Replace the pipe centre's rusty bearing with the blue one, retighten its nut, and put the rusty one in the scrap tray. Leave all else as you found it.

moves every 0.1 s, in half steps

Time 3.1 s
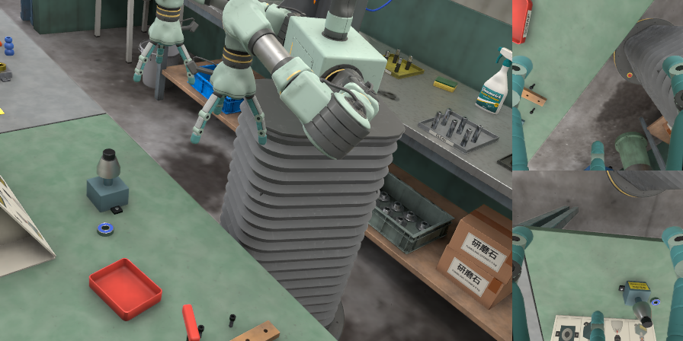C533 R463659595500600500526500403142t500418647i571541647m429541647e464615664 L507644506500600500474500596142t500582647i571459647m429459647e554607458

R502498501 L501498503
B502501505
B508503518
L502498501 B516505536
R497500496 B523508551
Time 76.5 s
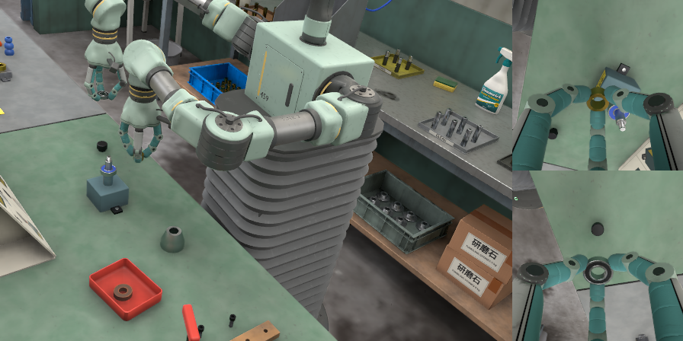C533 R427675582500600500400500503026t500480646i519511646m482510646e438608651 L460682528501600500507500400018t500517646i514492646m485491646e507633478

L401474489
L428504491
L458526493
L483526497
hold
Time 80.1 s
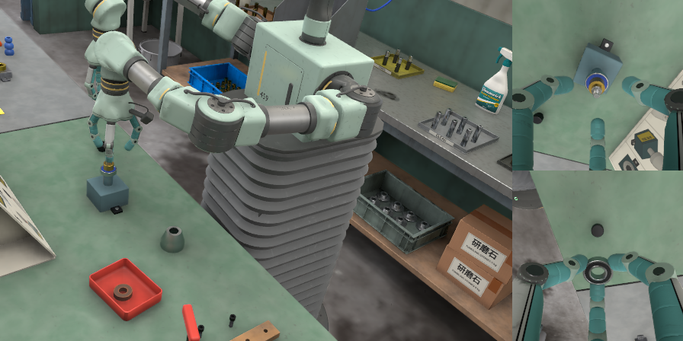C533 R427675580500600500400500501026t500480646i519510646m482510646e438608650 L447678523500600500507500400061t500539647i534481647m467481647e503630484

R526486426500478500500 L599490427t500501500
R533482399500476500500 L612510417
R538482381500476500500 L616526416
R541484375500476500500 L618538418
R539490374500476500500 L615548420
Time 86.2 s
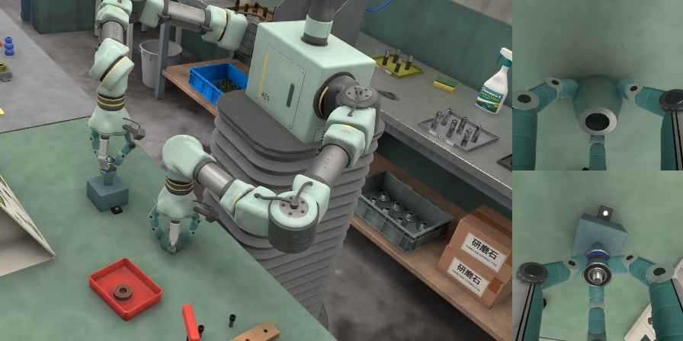C533 R443689526500600500410500456025t500480646i517511645m481509645e436614594 L488715493500600500507500400048t500532646i527484646m472484646e544657451

hold
R499508501t500531481
R499500501t500524487i473483482m530484480
R499496501t500509496i490494495m511494495
R499496501t500499500i500500501m500500501
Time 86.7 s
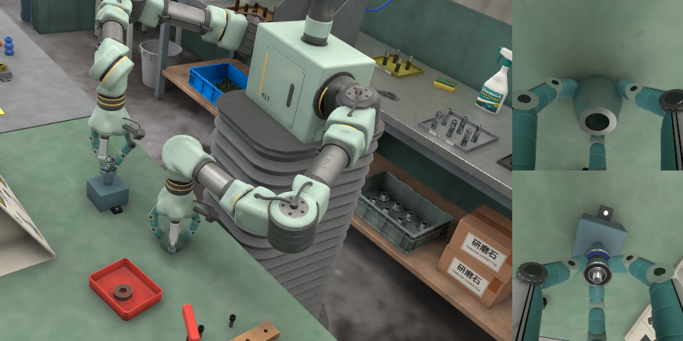C533 R443689526500600500410500456026t500479646i517511645m481509646e436614594 L488715493500600500507500400048t500532646i528484646m472484646e544657451

R500496503t500499500i501501500m499501500
Rt500498500i502502500m498502500
R500496503t500497499i503502499m497502499
R501490501500502500500t500495500i505503500m496504500
R501470501500508500500t500495500i505502501
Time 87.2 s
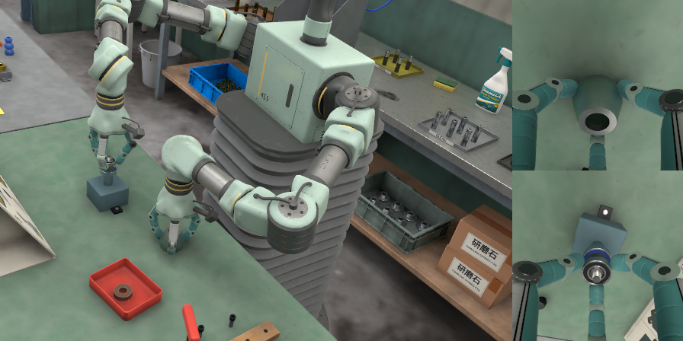C533 R443689526500600500410500456035t500474646i521513645m477512646e436614594 L488715493500600500507500400048t500532646i528484646m472484646e544657451

R501448504500514500500t500499501i503501502m500502501 L501494501
R500434514500518500500t500505499i496497499m506497499 L501478501
R494436531500520500500t500502500i499499500m501500500 L500456503
R483454566500520500500t500506498i492495497m507496497 L494420508
R474476600500522500500t500498501i501501501m498501501 L483394517
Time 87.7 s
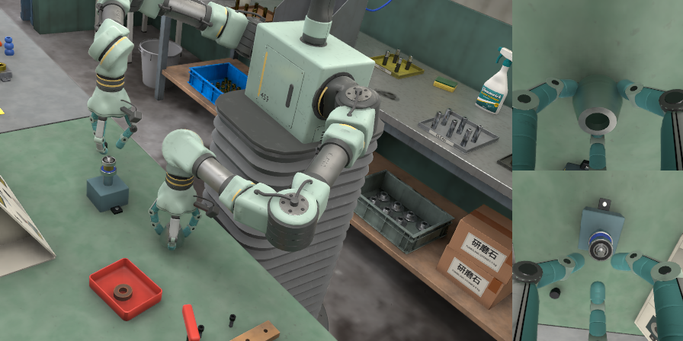C533 R442678529500600500406500466033t500475646i521512645m479512645e436607599 L487710493500600500507500400048t500532646i528484646m472484646e543653451

R466500627500522500500i502501501 L463380533
R463518638500522500500t500497501 L441380548
R462532639500520500500 L421392562
R463542635500520500500 L408406569
R465554631500520500500 L401422576
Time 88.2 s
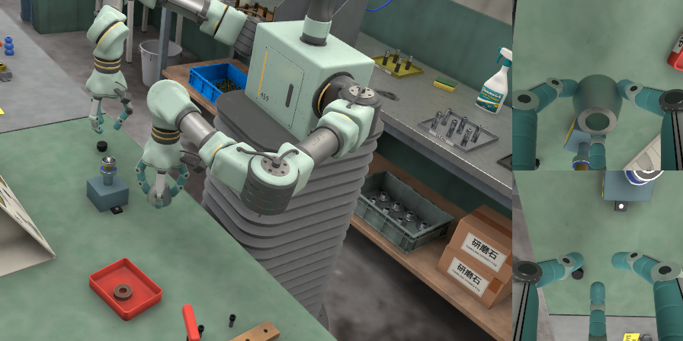C533 R434682556500600500402500481036t500474647i523513646m478513647e433609625 L475688502500600500507500400048t500532646i528484646m472484646e528639457

R468562625500520500500 L397432580
R471576617500522500500 L394444583
R475584601501522501500 L392454584
R484584573503522500500 L395470581
R492574544503520500500 L404488573i475516488m526514488
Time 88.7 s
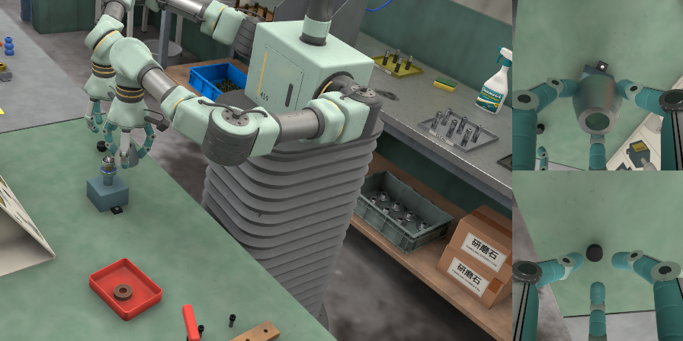C533 R428697579500600500400500496037t500474647i523513646m477513647e434620646 L453677519501600500507500400048t500532646i528484646m472484646e508629477

R498548518500514500500 L430512554
L458528532
L483526514
hold
hold
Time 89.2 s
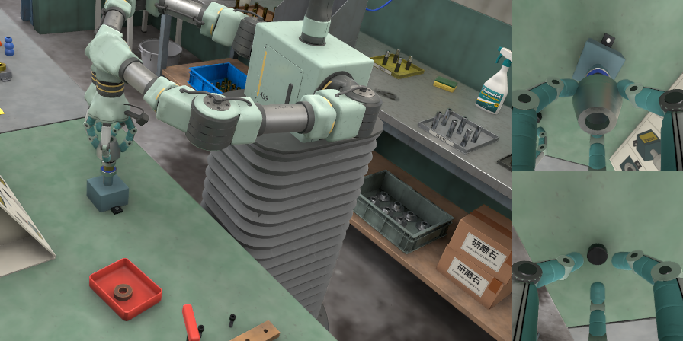C533 R427704581500600500400500502037t500474647i523513646m477513647e434623648 L443681526501600500507500400048t500532646i528484646m472483646e501631487

hold
hold
hold
hold
R506496497 L506496497
L507496496i474515487
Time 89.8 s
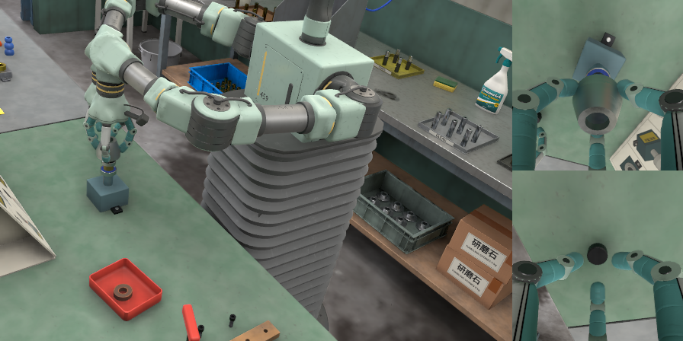C533 R427704581500600500400500502037t500474647i523513646m477513647e434623648 L443682526500600500507500400048t500532646i528484646m472483646e501631487

hold
hold
hold
hold
R503512500 L503510500
R503526500 L504526502
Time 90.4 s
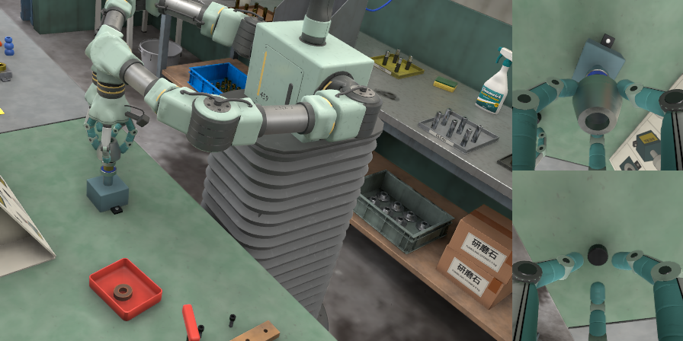C533 R427704581500600500400500502037t500474647i523513646m477513647e434623648 L443682526500600500507500400048t500532646i528484646m472483646e502631487

R503538500 L506540500
R501540499 L504542499
R503534500 L504532499
R503526500t500504500i497498500m504498500 L503518500
Rt500505500m504497500 L503512500
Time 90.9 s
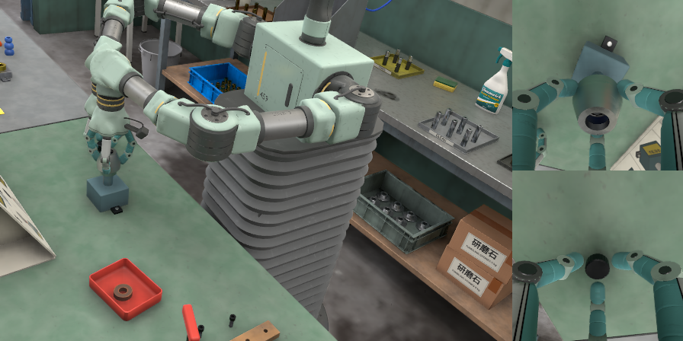C533 R427712581500600500400500502036t500474647i523513646m478513647e433628646 L443690526500600500507500400048t500532646i528484646m472483646e502637486

Rt500505500i496498500m505497500 L503508500
Rt500505500i496498500m505497500 L503510500
Rt500505500i496498500m505497500 L504510499
Rt500499500i496498500m500500499 L504518499i473514488m525515488e497522506
Rt500504498i496497498m506496497 L504524499
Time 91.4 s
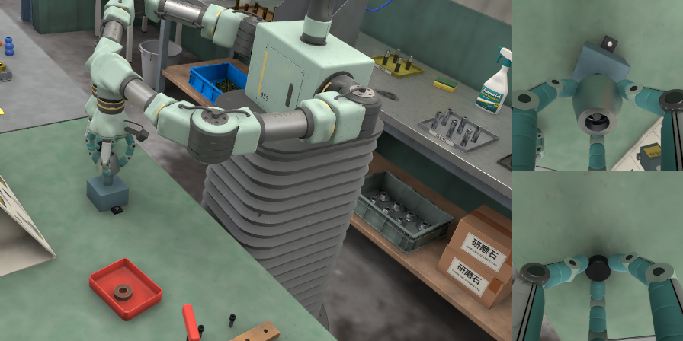C533 R427713581500600500400500502026t500480647i518511647m482510647e433628646 L443691526500600500507500400048t500531646i528484646m472483646e502638486

Rt500512494i486492492m515491491 L503526500
Rt500516493i483490490m520489489 L503516500
hold
Rm518490490
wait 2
L503504500
L503500500t500485495i480511492m520511492
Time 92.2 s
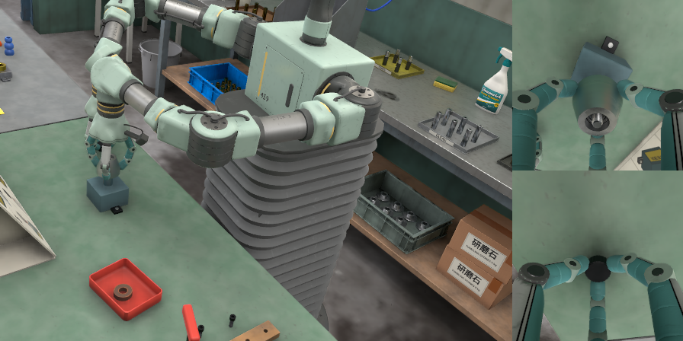C533 R427713581500600500400500502022t500481646i517510646m484510646e433628646 L443694526500600500507500400048t500532646i528484646m472484646e502640487

L503498500t500495499i493504498m507504498
L504496499t500501500i501500500m499500500
Lt500502500i501499500m498499500
L504496499t500503500i502498500m497499500
Lt500504500i503498500m497498500
L503490500t500504500i504498500m496498500
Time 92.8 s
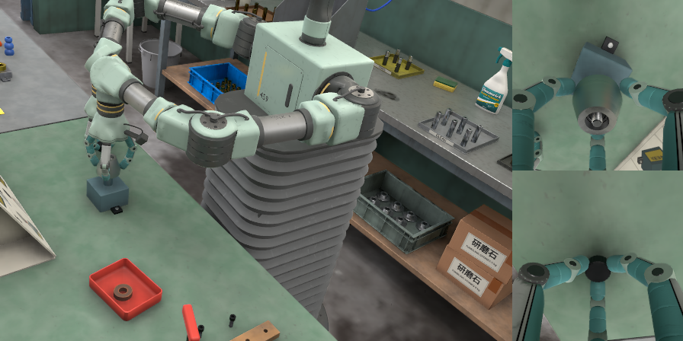C533 R427713581500600500400500502022t500481646i517510646m484510646e433628646 L443693526500600500507500400057t500536647i531482647m468482646e502640487

L503470500t500511500i510494500m490494500
R503494500500498500500 L503446500t500518500i516491500m484491500
R503478500500490500500 L506420500t500523500i520488500m480488500
R504454499500482500500 L513406493t500517500
R506420489500472500500 L534408475m491495500
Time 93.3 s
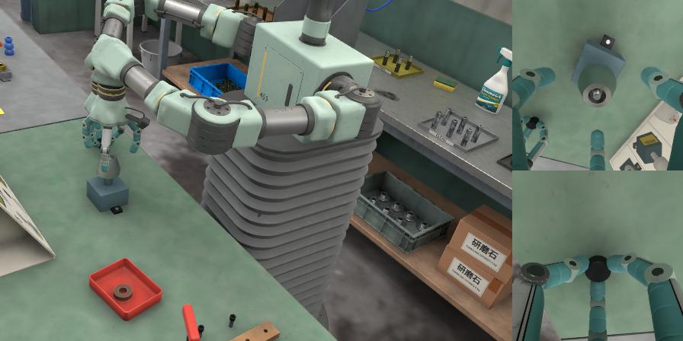C533 R427709581500600500400500496022t500481646i517510646m484510646e433627647 L444681525500600500507500400105t500561647i552469647m448469646e502632486

R510392476500464500500m517489491 L563420453i504498500
R519382448501458501500t500516492i482489489m519488489 L589438431
R527384421501456501500t500518491i480487488m522486487e497424431 L605454419i501500500
R533396399500456500500t500520490i478486486m524485485 L612468412
R536410385500456500500 L615474409e594496404
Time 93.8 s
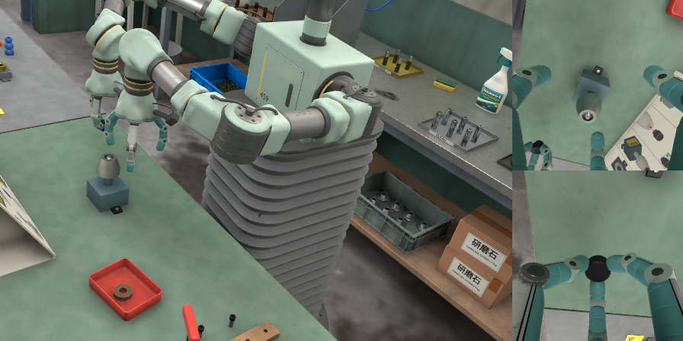C533 R431687567500600500405500467022t500481646i517510646m484509646e433613638 L462670511499600500507500400110t500563647i554468647m446469647e514625470

R538424378500456500500 L616480410e601502409
R541434372500456500500 L616486410e605504416
R542444368500456500500 L615488412e609506423
R544456364500456500500 L612492415e612502432
R544474367500456500500 L596494427
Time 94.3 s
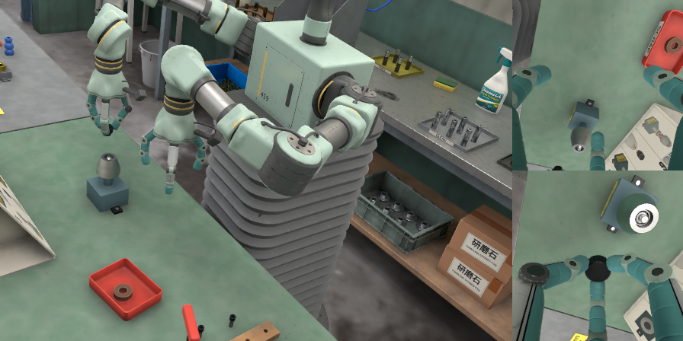C533 R438676544500600500418500442022t500481646i517510646m484509646e435604613 L482668494500600500507500400110t500563647i554468647m446469647e537625452

R539490376500456500500 L576496444
R530512410499456499500 L546496467
R518530447497460500500
R509528478497470500500 L507496499
hold
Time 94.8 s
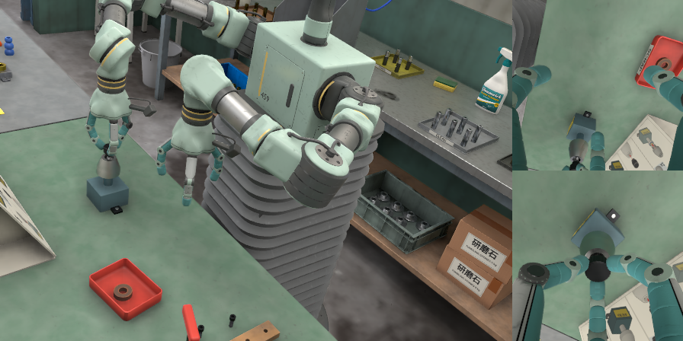C533 R443679525500600500439500420022t500481646i517510646m484509646e438606595 L492668486500600501507501400110t500563647i554468647m446469647e548625447

hold
hold
hold
R501498501
hold
L500498503
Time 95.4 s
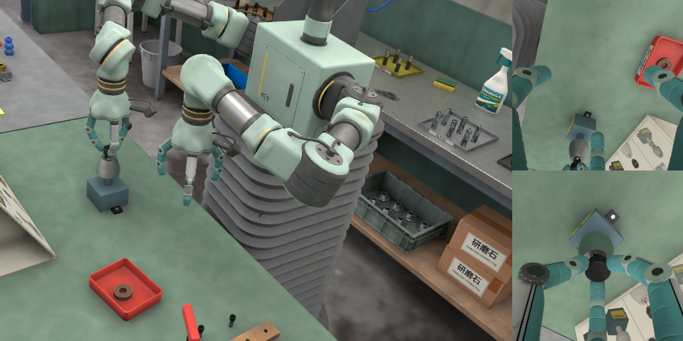C533 R444679525500600500441500420022t500481646i517510646m484509646e438606595 L492668486500600500507500400110t500563647i554468647m446469647e548625447

R500500506 L498498504
L498498504
R500498506
hold
L501498504
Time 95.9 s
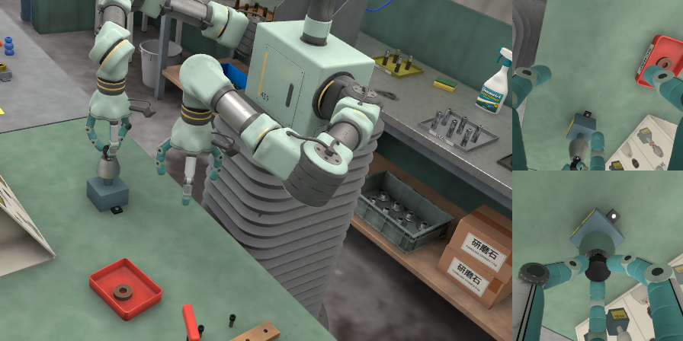C533 R443680526500600500441500420022t500481646i517510646m484509646e438606595 L492668487500600500507500400110t500563647i554468647m446469647e547625447

hold
hold
R500502503
R500504503
R500508506
R501508504
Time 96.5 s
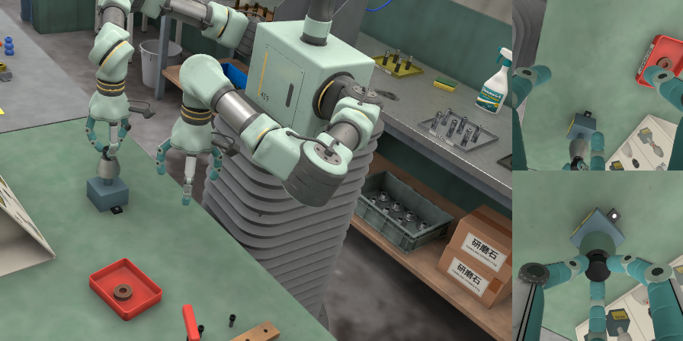C533 R443681526500600500441500420022t500481646i517510646m484509646e438607595 L492668487500600500507500400110t500563647i554468647m446469647e547625447

R501510504
R501508501
R500506503t500520489i478485485
hold
hold
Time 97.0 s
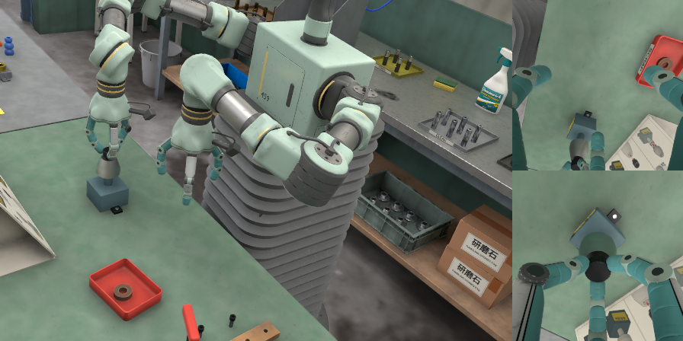C533 R443682526500600500441500420022t500481646i517510645m484509646e437608595 L492668487500600500507500400110t500563647i554468647m446469647e547625447

R500506503500546500500
R500506503500592500500
R503506503500630500500
R503506503500642500500m522486486
R503506503501646499500
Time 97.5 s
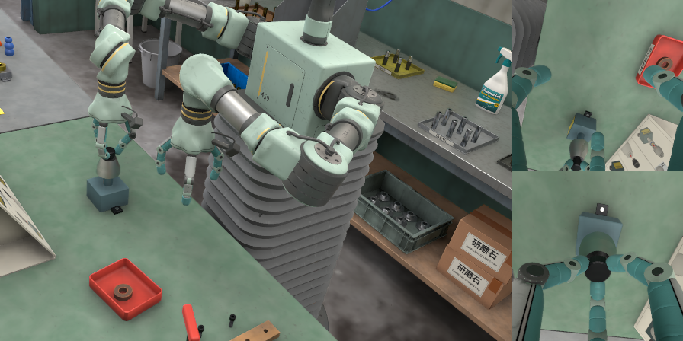C533 R443682526500600500403500475022t500481646i517509645m484509646e437609595 L492668487500600500507500400110t500563647i554468647m446469647e547625447

R503506503501648499500
R501506501501650499500
R501506501500650500500
R503506500500650500500
R503506500500648500500
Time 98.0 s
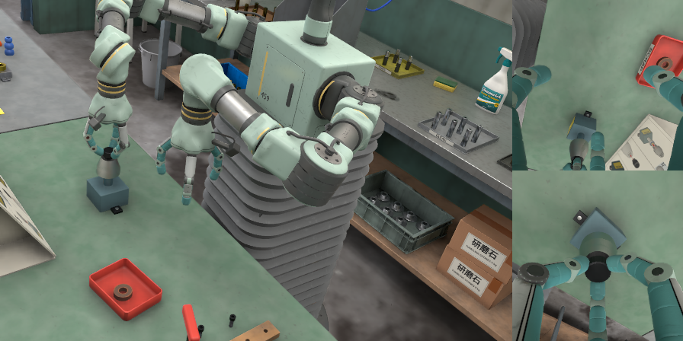C533 R443682526500600500430500571022t500481646i517509645m484509646e436611595 L492668487500600500507500400110t500563647i554468647m446469647e547625447

R503506500500648500500
R503506500500648500500
R500506500500648500500
R500506500500650500500e494532494
R500506500501650499500
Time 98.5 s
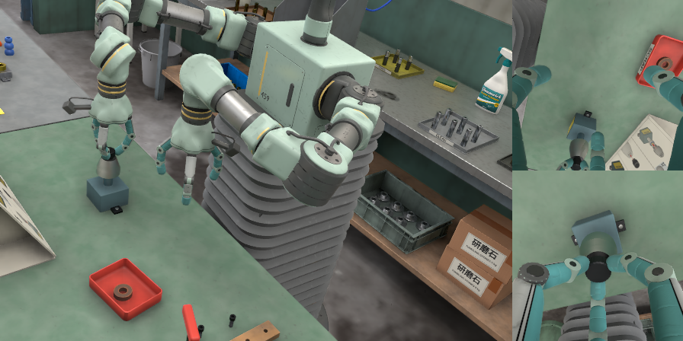C533 R443682526500600500525500597022t500481646i517510645m484510646e435615596 L492668487500600500507500400110t500563647i554468647m446469647e547625447

R500506500501650499500
R500506500500648500500
R500506500500648500500
R499506501500648500500
R499506501500648500500i477486485m521484486
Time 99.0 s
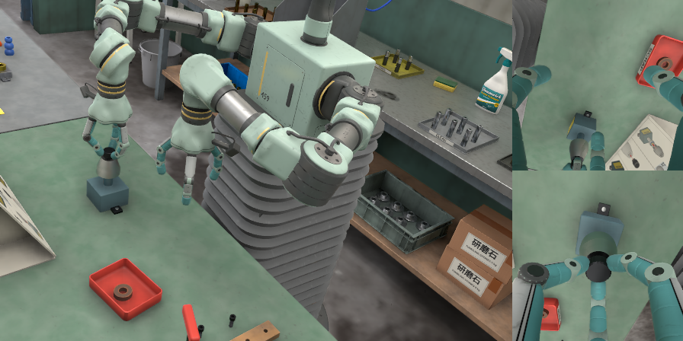C533 R443682525500600500596500528022t500481645i517510645m485510646e434620596 L492668487500600500507500400110t500563647i554468647m446469647e547625447

R499506501500650500500
R499506501501650499500
R499506501501650499500
R499506501501648499500
R500506503501648501500
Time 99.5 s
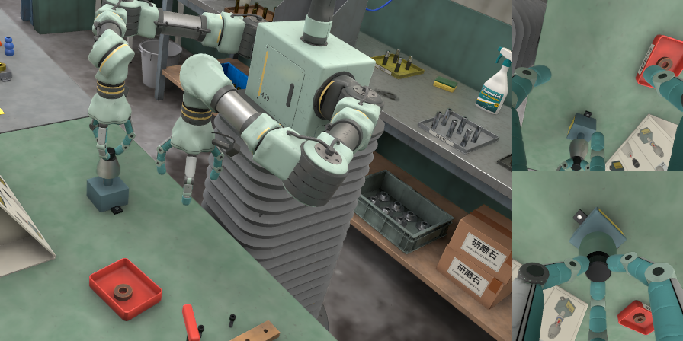C533 R443682526500600500579500439022t500481645i517510645m485509646e434625595 L492668487500600500507500400110t500563647i554468647m446469647e547625447

R500506503501648501500e499544493
R500506503500648500500
R500506503500642500500
R500506503500604500500
hold
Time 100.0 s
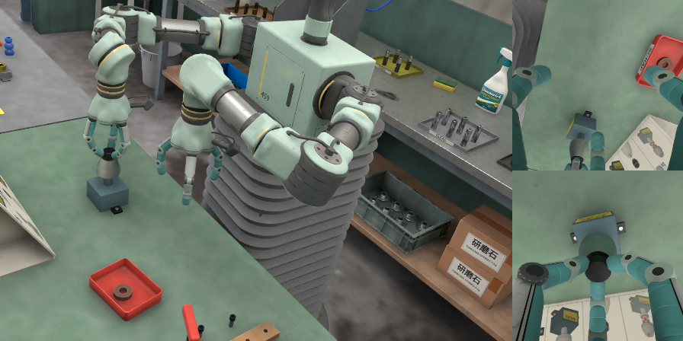C533 R443682526500600500490500400022t500481646i517509645m484509646e433632595 L492668487500600500507500400110t500563647i554468647m446469647e547625447

R500504503500524500500
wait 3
Rt500510496i487493494m511492494
Rt500499500i499500500m501500500
Rt500499500i501501500m499501500
R500504503500492500500t500498500i502501500m498501500
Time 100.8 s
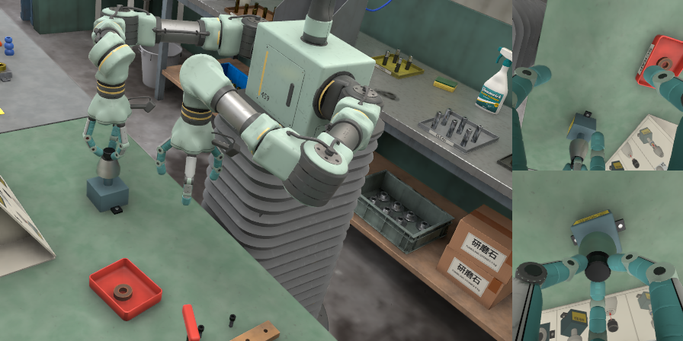C533 R443682526500600500485500401025t500479646i519510646m483510646e433632595 L492668487500600500507500400110t500563647i554468647m446469647e547625447

R500504503500454500500t500497500i503502500m497502500
R501504504500410500500t500494500i505503500m492504500
R503500503500376500500t500494500i506504500
R503496503500360500500i504503501
R501496501500356500500i502501501
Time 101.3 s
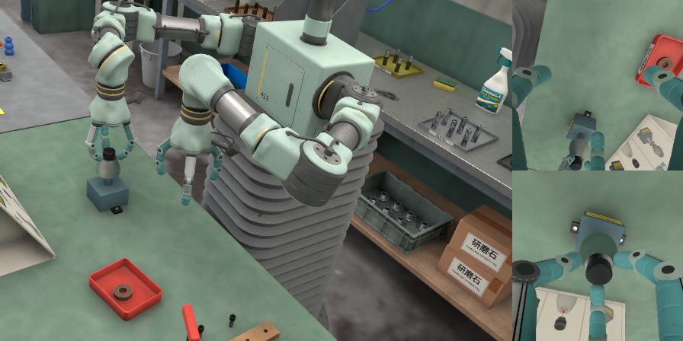C533 R443683526500600500551500414040t500472646i525514646m476514646e433629595 L492668487500600500507500400110t500563647i554468647m446469647e547625447

R501496501500354500500i500500501
R501496501500352500500
R501496501499352499500
R503496503499352499500t500499501
R503496503500354500500
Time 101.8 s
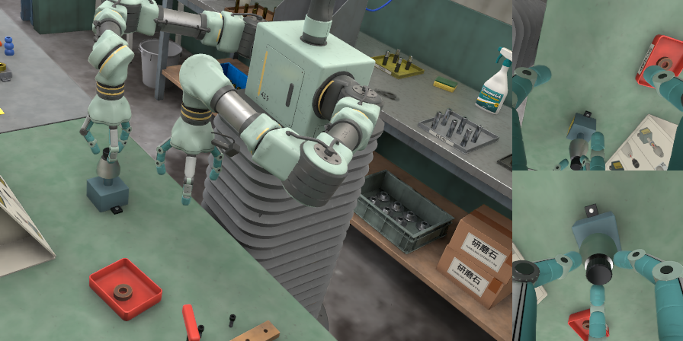C533 R443683526500600500600500500041t500471646i525514647m475514646e434622596 L492668487500600500507500400110t500563647i554468647m446469647e547625447

R503496503500354500500
R501496501499352501500
R501498501500352500500
R501498501500352500500
R501498501500352500500
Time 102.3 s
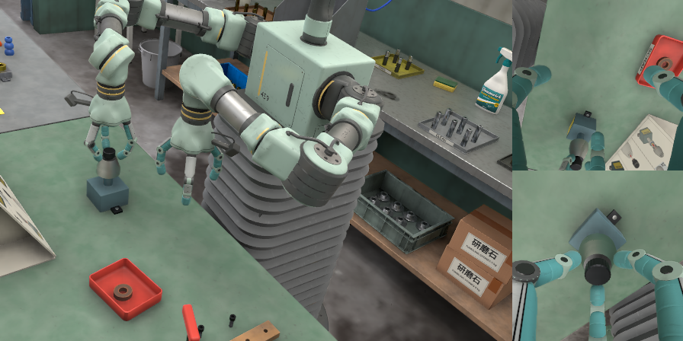C533 R443683526500600500551500586041t500471647i525514647m475514646e435617595 L492668487500600500507500400110t500563647i554468647m446469647e547625447

R501496501499352499500
R503496503499354499500
R503496503499354499500
R500496503499354501500
R501496501499352501500
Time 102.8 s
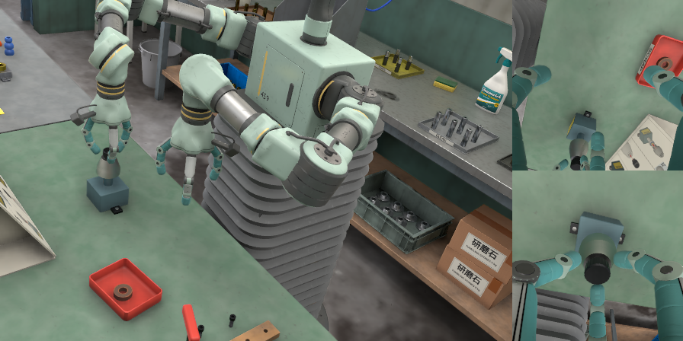C533 R443682526500600500461500592041t500471647i525514647m475514646e436613595 L492668487500600500507500400110t500563647i554468647m446469647e547625447

R501498501499352501500
R503496503500352500500
R503498503500352500500
R500496503500352500500
R501496501500352500500
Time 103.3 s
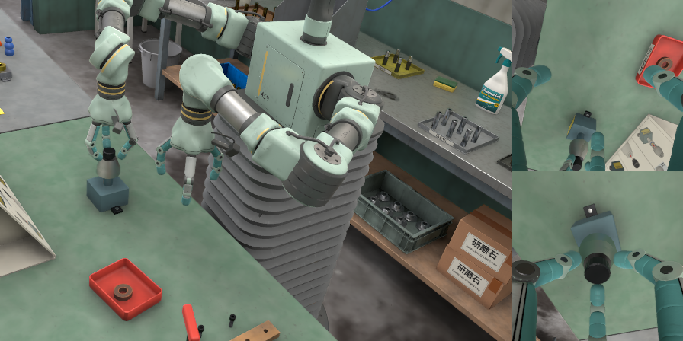C533 R443682526500600500400500503041t500471647i525514647m475514646e437609595 L492668487500600500507500400110t500563647i554468647m446469647e547625447

R501496501500352500500t500505500i496498500m503499501
R503498503500354500500t500506500m503498501
R503498503500360500500t500506500i495497500m504498500
R501498501500398500500t500506500i495497500m505497500
R501496501t500506500i495497500m505497500
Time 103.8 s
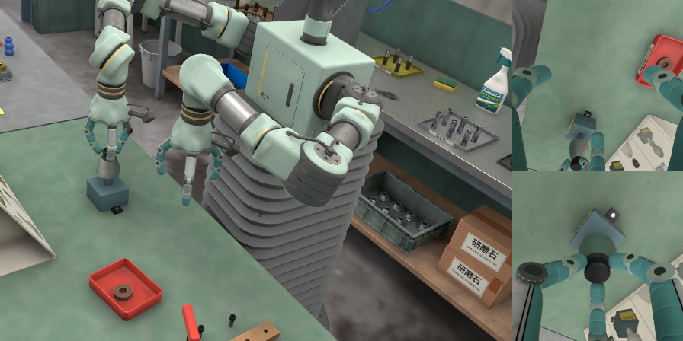C533 R443682526500600500437500422029t500479647i519511647m480512647e438607594 L492668487500600500507500400110t500563647i554468647m446469647e547625447

Rt500506500i495497500m505497500
Rt500500499i495497500m505497500
Rt500507497i493496497m507496497
Rt500518491i480489488m520489488
R500498503500524500500t500529484i470483477m531483477
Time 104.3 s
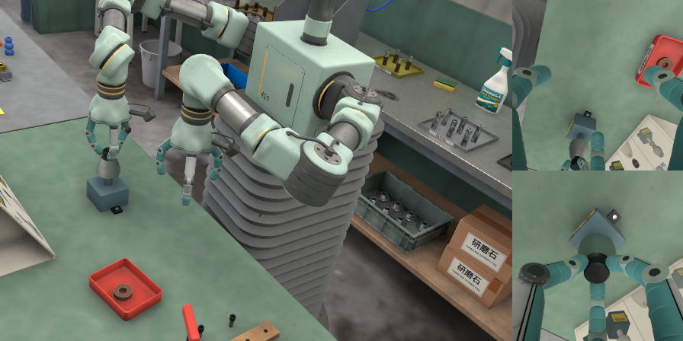C533 R443682526500600500441500420022t500480647i516509647m483510647e438607594 L492668487500600500507500400110t500563647i554468647m446469647e547625447

R500498503500568500500t500531482i467481474m533481474
R500496503500610500500
R500496503500634500500m531480475
R500496503499644501500t500529483
R500496503499646501500e494522500
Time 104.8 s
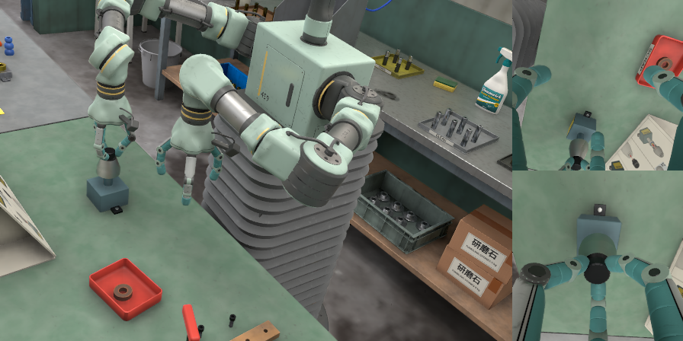C533 R443682526500600500401500485021t500481647i516509646m484510646e437608595 L492668487500600500507500400110t500563647i554468647m446469647e547625447

R500496503500648500500
R501496501500648500500
R501496501500648500500
R501496501500648500500
R501496501500646500500
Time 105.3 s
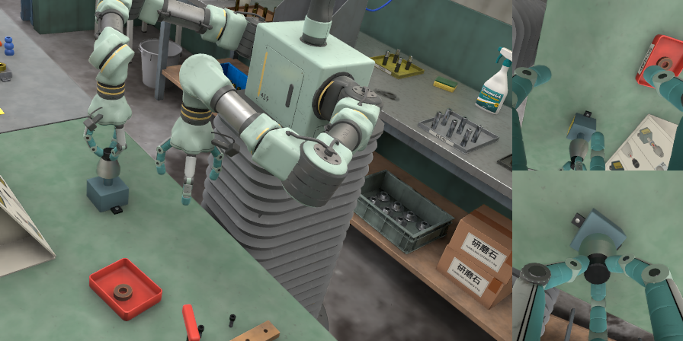C533 R443682526500600500437500578021t500481647i515509646m484510646e436612595 L492668487500600500507500400110t500563647i554468647m446469647e547625447

R501496501500646500500
R501496501500648500500
R501496501501648501500i468481474m531478475
R501496501500648500500
R501496501500648500500
